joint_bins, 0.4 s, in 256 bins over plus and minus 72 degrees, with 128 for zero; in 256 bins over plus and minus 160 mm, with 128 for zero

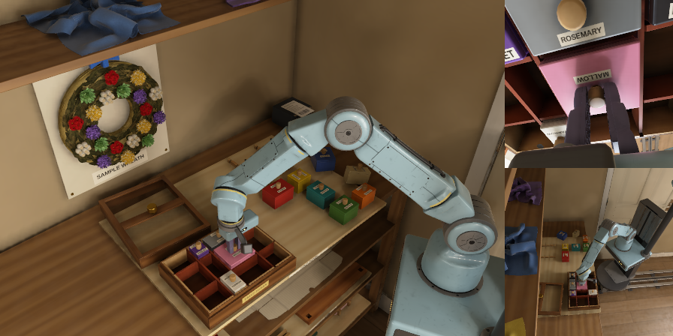R joints -10 47 10 88 -25 54 40, 616 164 85, 0 -1 -100, -49 -87 0, 14. Torso joints 531. Camera 243 956 1015, 29 -74 -60, -93 -37 0

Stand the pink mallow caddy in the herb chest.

128 128 128 128 128 128 128 99 128
